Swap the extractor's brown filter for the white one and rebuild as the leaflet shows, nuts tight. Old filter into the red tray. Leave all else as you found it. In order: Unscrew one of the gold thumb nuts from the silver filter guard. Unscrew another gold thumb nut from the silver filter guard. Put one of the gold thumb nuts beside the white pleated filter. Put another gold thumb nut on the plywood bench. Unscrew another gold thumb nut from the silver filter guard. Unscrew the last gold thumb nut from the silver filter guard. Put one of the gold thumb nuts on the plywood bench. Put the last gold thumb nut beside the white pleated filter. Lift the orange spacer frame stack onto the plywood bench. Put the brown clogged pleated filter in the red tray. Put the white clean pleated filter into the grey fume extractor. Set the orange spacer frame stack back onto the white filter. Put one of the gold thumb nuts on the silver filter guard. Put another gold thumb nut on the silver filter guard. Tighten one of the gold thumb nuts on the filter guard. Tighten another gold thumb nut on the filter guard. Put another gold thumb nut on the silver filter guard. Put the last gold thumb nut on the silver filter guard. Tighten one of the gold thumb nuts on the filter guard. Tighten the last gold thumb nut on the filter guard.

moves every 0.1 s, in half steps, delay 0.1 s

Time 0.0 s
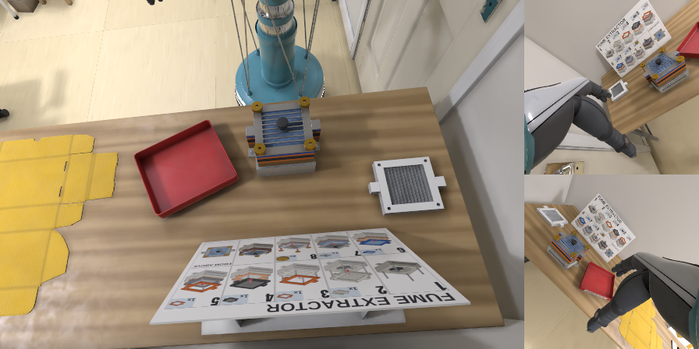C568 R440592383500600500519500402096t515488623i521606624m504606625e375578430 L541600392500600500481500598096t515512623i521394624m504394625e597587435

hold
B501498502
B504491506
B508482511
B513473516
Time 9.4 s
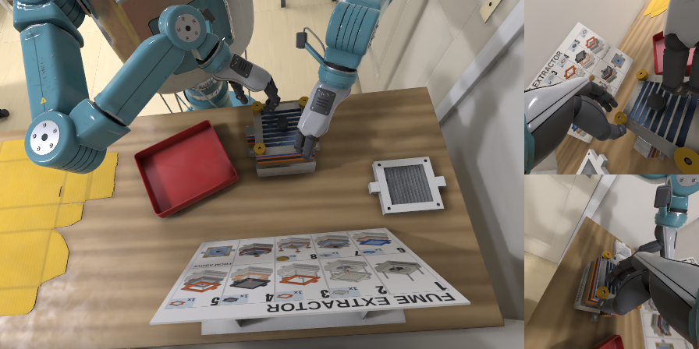C568 R483642346500600500596500471038t515520624i524573625m506573625e405610306 L512642320500600500542500591038t515480624i523427626m506426625e548615405

R500512500 L500512500
R500512500 L500510500
R500512500
R500512500
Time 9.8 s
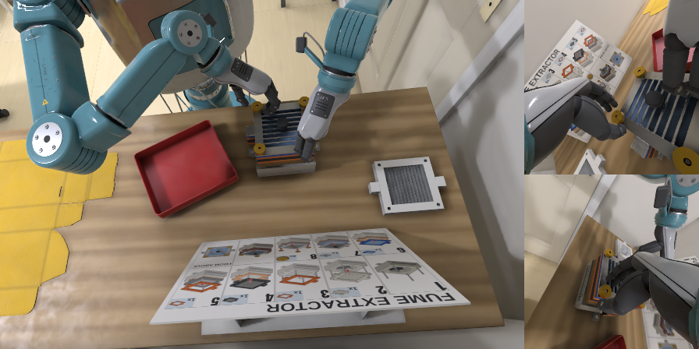C568 R483645346500600500596500471038t515520624i524573625m506573625e405612306 L512645320500600500542500591038t515480624i523427626m506426625e548616406

R500512500
R500512500
R500500500
hold
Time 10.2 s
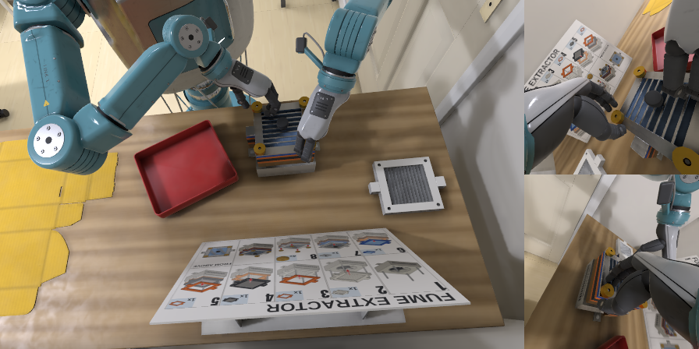C568 R483646346501600500596499471037t515520624i524573625m506573625e404613306 L512645321500600500542500591038t515480624i523427626m506426625e548616406

hold
hold
hold
hold
R517496494t500503500i500497500m500498500 L510502515t500497500i500502500m500503500
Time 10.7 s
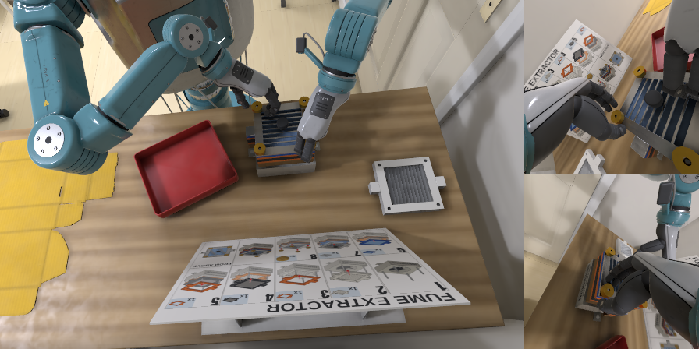C568 R483646346500600500596500471038t515520624i524573625m506573625e404613306 L512645320500600500542500591038t515480624i523427626m506426625e548616406

R531494485t501508499 L522504526t500493499i500504499m500502499
R524496470t501517497i499493499m500493499 L540504514t500498500i500502500m500501500
R504498462t502528493i499490498m500490497 L548504493t500496499i500506499m500503499
R468498476i499492498m500492497 L518504462t501490498i498514498m500507499
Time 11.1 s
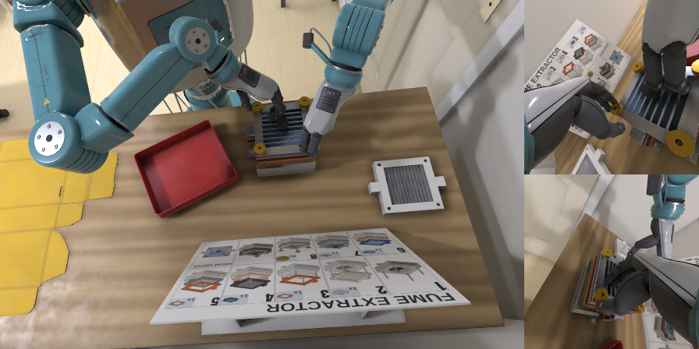C568 R486646342499600500596501471033t514520625i523568625m506568624e406612306 L516645323500600500542500591037t515476624i525421626m506427625e550617409

R438500504t502496501i501505501m500507502 L471502445t502482496i498518497m500509498
R451500534 L444498462t500505501i499500500m500499501
R487500554 L449498495i500494501
R513500571i501500500m500502501 L452500514t503512502
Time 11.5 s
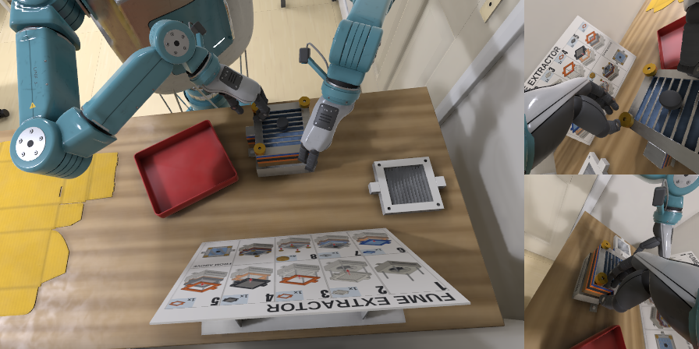C568 R478645343501600499595499470031t516526624i523575626m506570625e398612305 L512645315501600500542500591023t509470623i523433625m506432625e546616402

R515500571501498502500i501493499 L453500526t510509502
R535500528i500494500m501494499 L468500554t516508502
R556500476i500498500m501492498 L496500574t522499502
R544500450m500498499 L539502541t509495500
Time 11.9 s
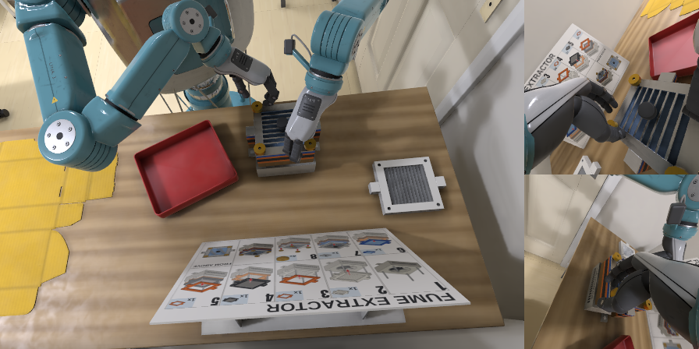C568 R484645351500600500595500470033t515523625i524570625m506571626e409612307 L506645322500600500542500591039t515483625i523429625m506429625e546617404

R513500454i500501500 L558502501t499495500
R493500452t498503499 L565500479t496496500
R489500450t492505499 L565502475m499509498
R465500472t491510498 L526504459i499506500m499509498e487486473
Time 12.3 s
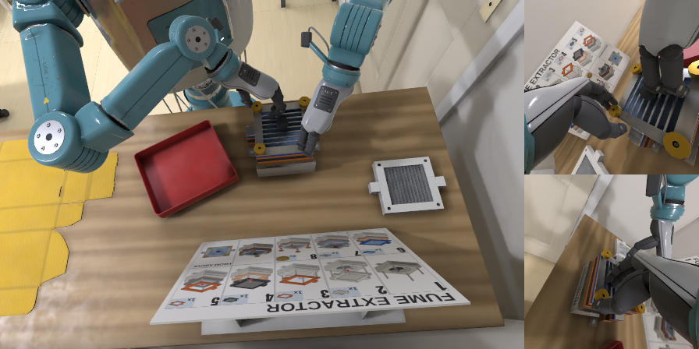C568 R486645342500600500595500470041t520515625i524571625m506570625e406611306 L515645323500600500543500590040t516478625i525421626m506426626e550618409

R436500501t495510498 L472504446i499510499m500502500e472486449
R450502533t500503500m500503501 L444500462i500504499
R489500553t502499501m500501501 L449498495i500501500
R514500570i500496499 L457498514i500499500m500499500
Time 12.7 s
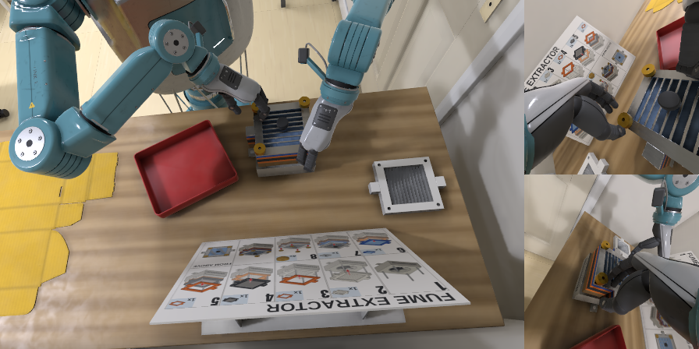C568 R478645343501600499595499469034t513524624i523577626m506571625e398612304 L512646315501600501542499591037t510482625i524431625m506430625e546615402

R515500567i501491499 L454498521t508493500
R532502524m501494498 L473498544t510489499
R557502475i500499500m500492498 L509500566t508486499
R546500453i500501500 L546502544t502496499
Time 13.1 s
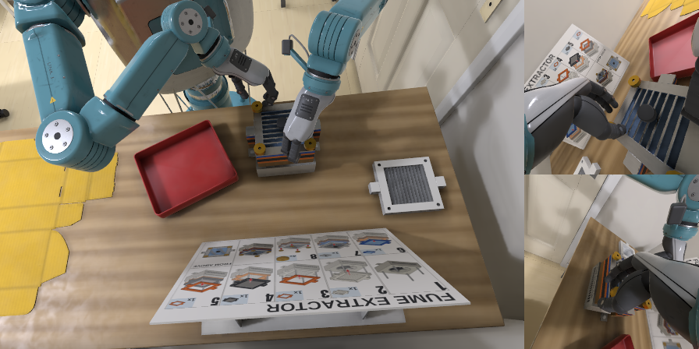C568 R484645351500600500595500470033t515523625i524570625m507572625e409612307 L506645322501600500542500591033t516477624i524430625m506429625e547617404

R514498455m500499500 L557500503t499501500
R492498451m500501500 L565500479
R489500450t493505499 L564502473t498502500m498511497
R464500474t491511498 L525504458m499511497
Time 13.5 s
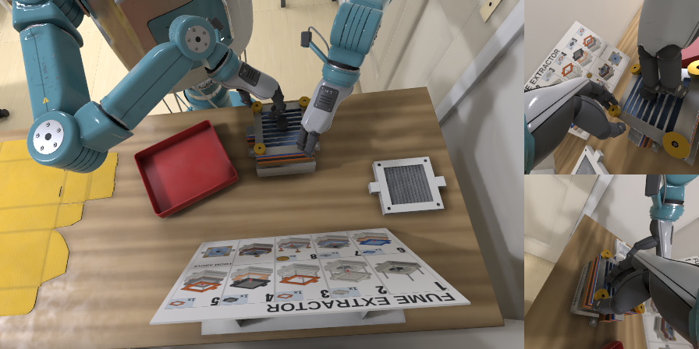C568 R486645342500600500595500470041t519514626i524571625m507570625e406611306 L515645323500600500543501590038t516476624i526421626m506425626e550617409

R436502501t496511498e442510492 L474504445i498510499m500503499
R450502533t500503500 L446500461m500499501
R489500553t502499500 L451498494i500501500
R514500570 L457500514t503497500i500499500
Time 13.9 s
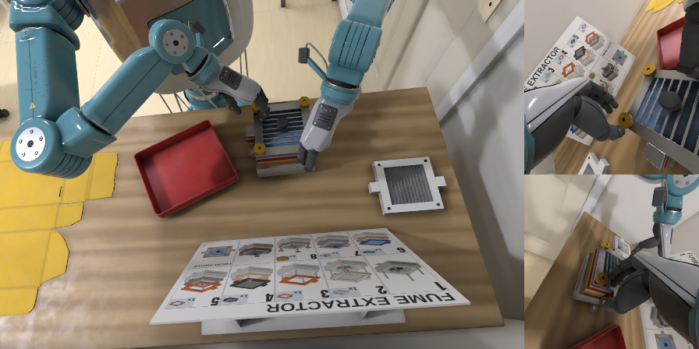C568 R478645343501600499595499469034t514525624i523577626m506571625e398612305 L512645315501600500542499591036t510481624i524430625m506430625e546616402

R516500568t501498500i500491499 L452498522t508494500m500499500
R534500526m501494499 L470498546t511491500
R556500473i500499500m500492498 L506500565t510487500
R545502452m500498499 L544502543t502496500
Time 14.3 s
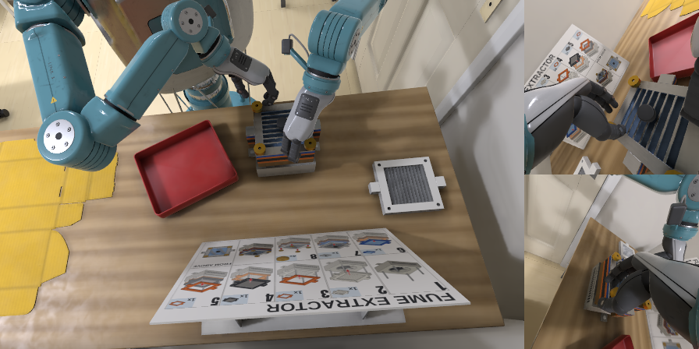C568 R484645351500600500595500470032t515523624i524570625m506571625e409612307 L506645322501600500542500591034t516478624i524429625m506429625e546617404

R512500456m500500501 L557500503t498500500
R492500451m500501501 L565500479t497502500
R489500450t493505499 L565504472m499510498
R464500474t492510499 L527504456m500510497e489486472
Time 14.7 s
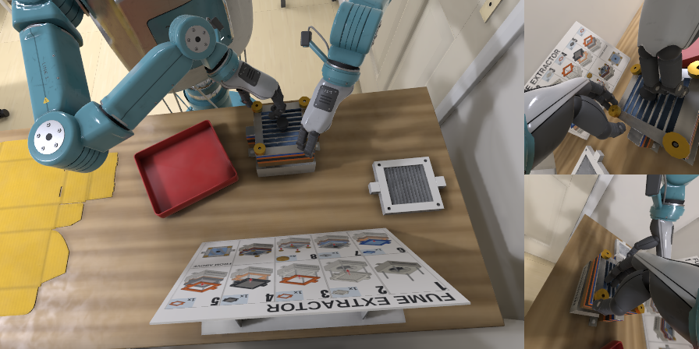C568 R486645342500600500595500470040t519515625i524570625m507570625e406611306 L515645323500600500543501590038t515476624i526421626m506426626e550617409

R436502501t496510499 L472504446i498510499m500503499
R450502533t500503500 L444498462m500499500
R489500553t501500500 L449498495i500501500m500498501
R514500570t502498501 L457498514i500499500
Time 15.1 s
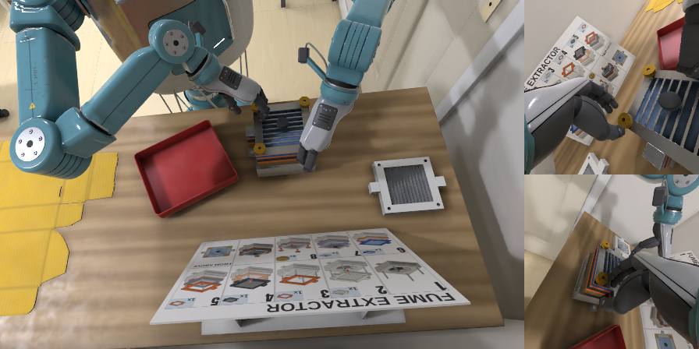C568 R478645343501600499595499469034t514525624i523576626m506571626e398612304 L512645315501600501542499591037t510482624i524431625m506430625e546615402

R516500568i501492499 L455498522t509494500
R534500526t501499500i500494499 L472498545t511490500
R556500476i500499500m500492498 L506500565t510486499
R546500453m500497499 L544502543t502495500
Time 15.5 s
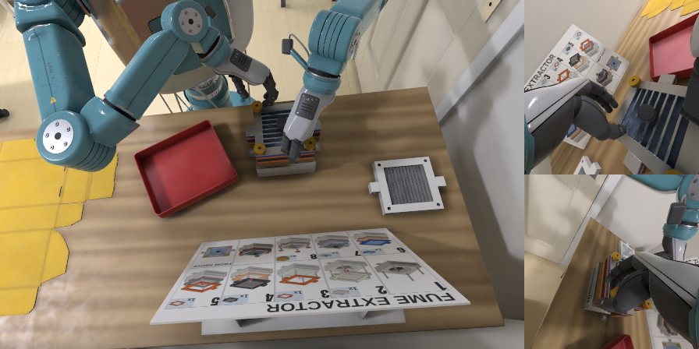C568 R484645351500600500595500470033t515523625i524570625m506572626e409612307 L506645322501600500542500591034t516478624i524430625m506429625e547616404

R514500455m500499500 L557502503t498501500
R492500451t498502500m500501500 L565502479
R488502448t492505499 L564504473m498510498
R463502472t491510499 L527504456m499511498
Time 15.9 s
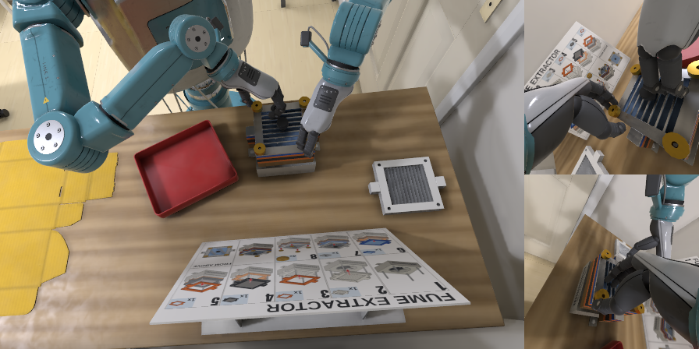C568 R486645342500600500595500470041t520514625i524570625m506570625e406611306 L515645323500600500543501590039t516477624i526421626m507425626e550617409

R436500501t495510499 L474504445i498510499m500503499
R451500534t500503500 L446500461i499504500m500499500
R489500553t502499500 L449498495i500501500
R515502571 L457498514i500499500e499498498
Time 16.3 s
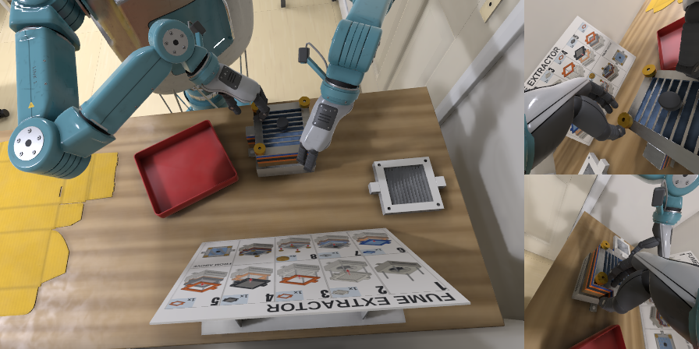C568 R478645343501600499595499469034t513525624i523576626m506571625e398611304 L512645315501600501542499591037t510482624i523430625m506430625e546616402

R516500568i501492499 L453498523t508493500
R534500526i500494499m501494499 L472498545t511490500
R556500473i500499500m500492498 L508500564t509487499
R546500453m500497499 L544502543t502496500
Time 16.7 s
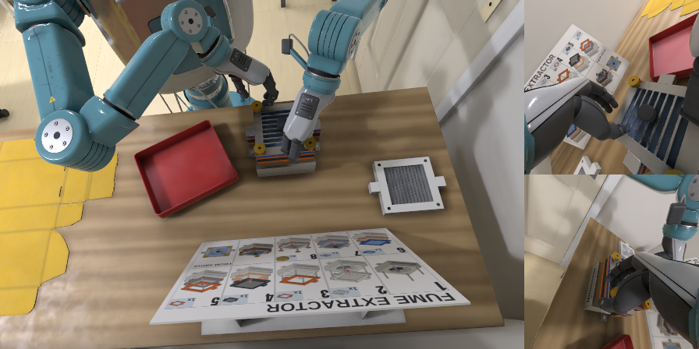C568 R484645351500600500595500470032t515523624i524570625m506572625e409611307 L506645322501600500542500591033t516478624i524429625m506429625e547616404

R512500456m500500501 L557502503t498500500
R492500451m500501501e464508492 L565500479t497502500
R488502448t493505499e458508491 L564502473t498502500m498510498
R464502474t491510499 L525504458m499510498
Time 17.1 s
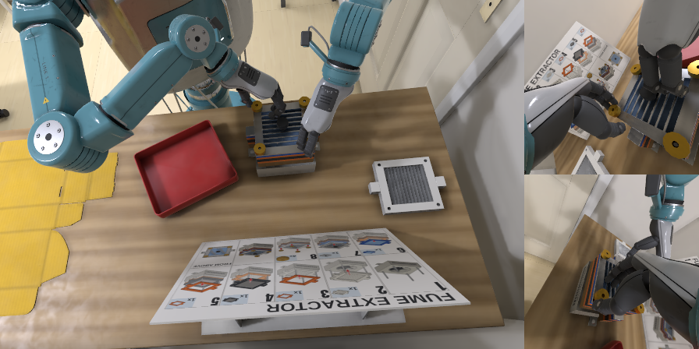C568 R486645342500600500595500470040t519515625i524570625m506570626e406611306 L515645323500600500543500590038t515476624i526421626m507425626e550616409

R437502503t495510499 L474504445i498510499m500503499
R450502533t500503500 L446500461m500499500
R489500553t502499500 L449498495i500501500
R513500571 L457500514i500499500
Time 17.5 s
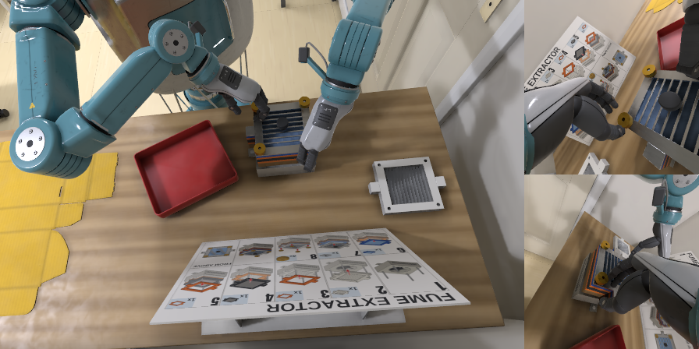C568 R478645343501600499595499469033t513525624i523576626m506571626e398612304 L512645315501600501542499591036t510481624i523431625m506430625e546615402

R517500570i501492499 L455500522t508494500
R534500526i500494499m501494498 L472498545t511490500
R557500475i500499500m501491498 L506498565t510487499e536504555
R545500452m500497499 L544502543t502495499e532498549
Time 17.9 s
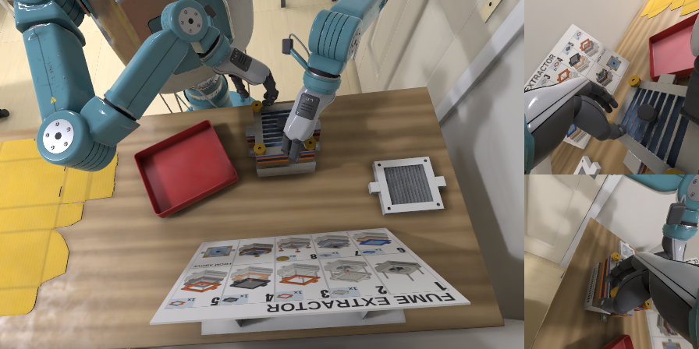C568 R484645351500600500595500470032t515523624i524570625m506571625e409612307 L506645322501600500542500591034t516478624i524429625m506429625e547617404

R514500455i500501500m499500500 L557502503t498500500
R492500451m500501500 L565502479t497502500
R489502450t493505500 L564504473m499511498
R463500472t491510499 L525504458m500510498
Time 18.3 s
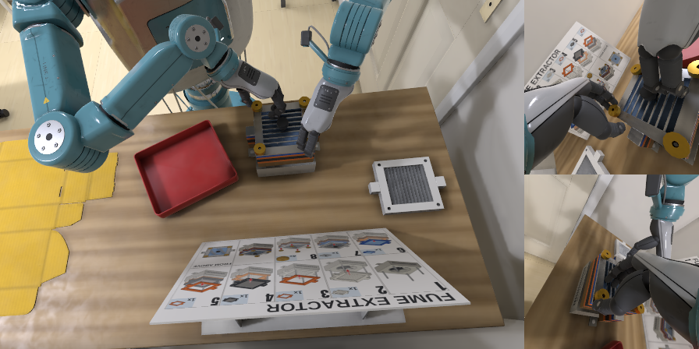C568 R486645342500600500595500470040t519515625i524571625m506570625e406611306 L515644323500600500543501590038t515476624i526421626m506425626e550616409

R437500503t496510499 L471504445t500501501i498510499m500503500
R450502533t500503500m499503501 L444500462m500499501
R488500548t502499500m500501500 L453498494i500501500
R509502544 L475500509i500499500
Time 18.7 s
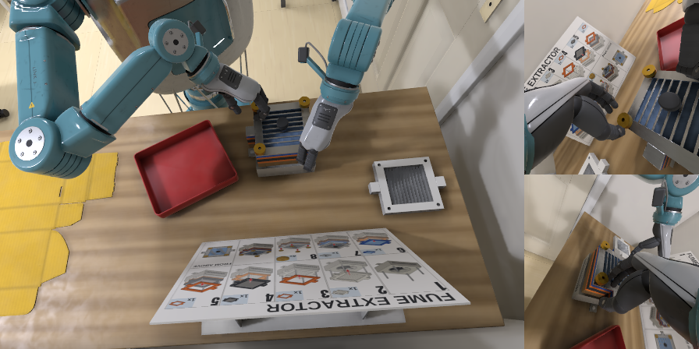C568 R478645343501600499595499469034t514525624i523576626m506571625e398611304 L512645315501600500542499591037t510482625i523431625m506430625e546615402

R503500527i501492499 L484500508t508494500m500499500
Ri500492499 Lt509492499
Ri499492499m500494499 Lt511490499
Ri499490499m500493499 Lt512487499
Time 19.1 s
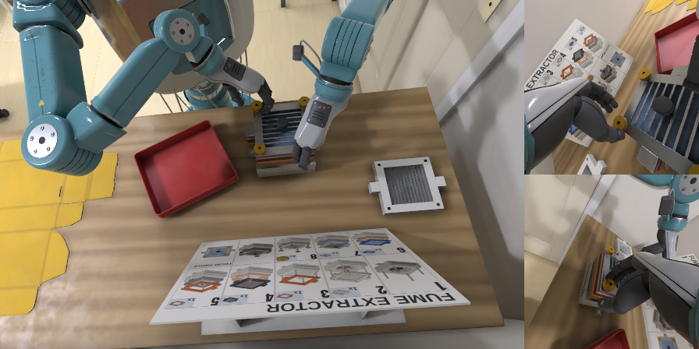C568 R479645347500600499595500470038t515523624i525576626m506576626e402612305 L510645317501600500542499591041t509485625i523429625m506429626e546615402

Ri498490499m500492499 Lt511486498
R493502512i498489498m500491498 L487498499t510484498
R499502534i498489498m500490498 L472498501t508482497
R509502547i499489498m501489498 L464498511t504481497
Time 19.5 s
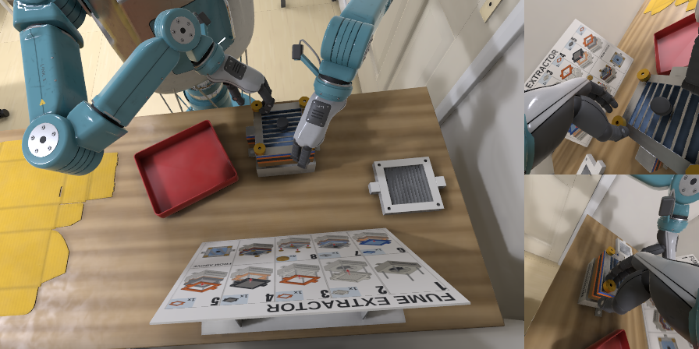C568 R480645348501600499595499469037t515523624i524573626m506577626e403612305 L509645317500600501542499591040t521484625i523429625m506429626e546615402

R535502518i499492498m501486497 L489498545t498485497
R556500473i500503500m500485496 L520500568t495502501
R540500452i501506501m500494498 L545502540t494508502
R510500453i501506501m500504501 L556502497t495509502e514490517
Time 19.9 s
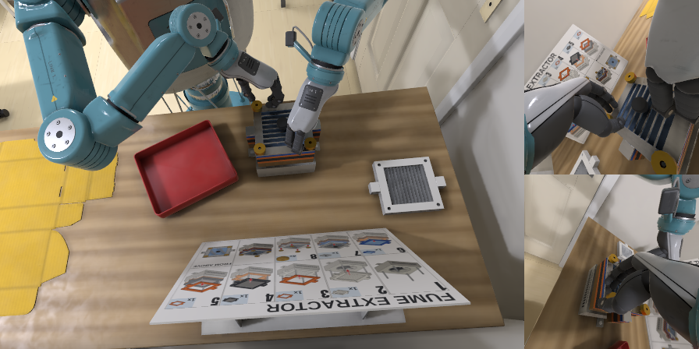C568 R487645348500600500595500470027t515522624i523566624m507564623e410611307 L508645326500600500542500591026t519470623i523429625m507428626e549617407

R493500449m500507502 L564502477m499505499
R487502451t492505500i500502501 L559504473m499511497
R460500478t493511499m500503501 L516504459m499508498
R436500508t498507499m499505501 L465502446t499501500i499509499m500501500
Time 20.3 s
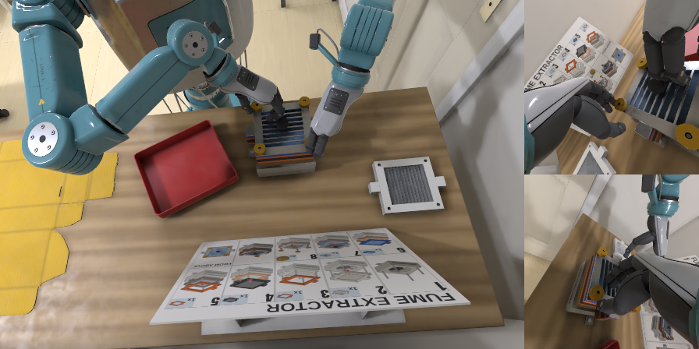C568 R485645340500600500596500471033t515521625i524571625m507567624e404611305 L519645321500600500542500591034t516476624i524426626m506430625e550615409

R454500535t501501500 L443498463i500502500
R492500553m500501500 L452498496m500498500
R514502570i500497499 L457500514t504497500m500499500
R517502563i500490499 L456500524t507492500
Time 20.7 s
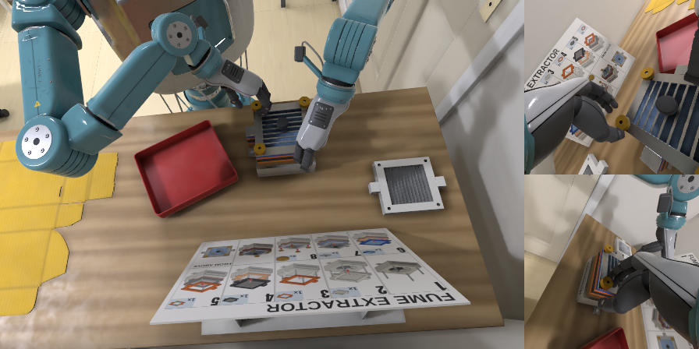C568 R479645347501600500595499470037t515523625i524577626m506574626e401611305 L510645316500600500542499591040t509485624i523430625m506430625e546615402

R535502518m500493499 L477500546t508488499
R558500467i500499500m500493499 L517502563t504489499
R543500453i500501500m500497499 L547502539t500498500
R509500456m500500499 L555500500t498502500
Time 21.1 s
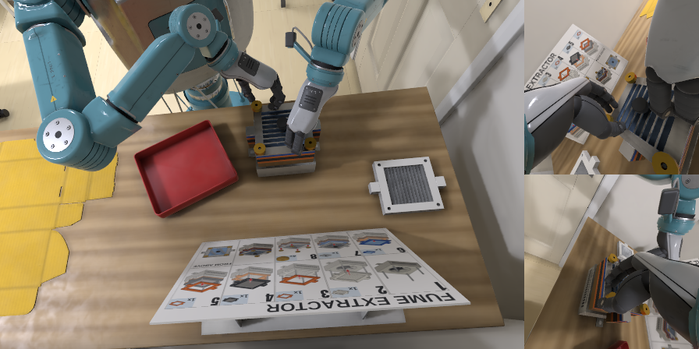C568 R487645348500600500595500470032t516522625i524570626m507570625e410611307 L508645326500600500542500591031t517474624i523430625m506428625e549617407

R492500451m500501500e464508492 L565500479
R487502451t494506499e458508491 L559504473m499510498
R461502480t496511498 L518504457m500509498
R435502506 L463504447i499509499m500502500
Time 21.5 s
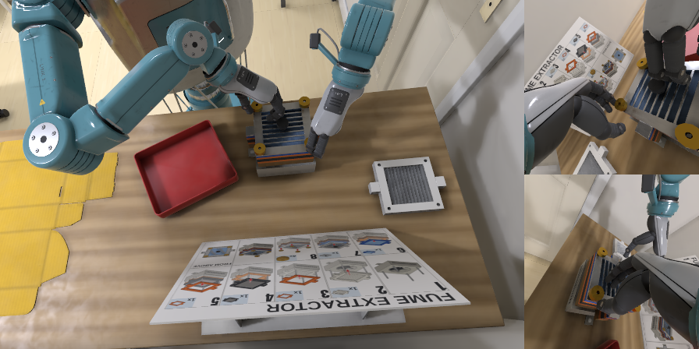C568 R485645340500600500596500471033t515521625i524571626m507567624e404611306 L519645321500600500542500591035t515477624i524426626m506429625e550616409

R454502535t500501500 L443500463i500502499m500499500
R493500555 L452498496i501500500e491496487
R515500571 L457498514i500499500e499498498
R515500564t501499500i501491499 L455498522t507492500e502502503
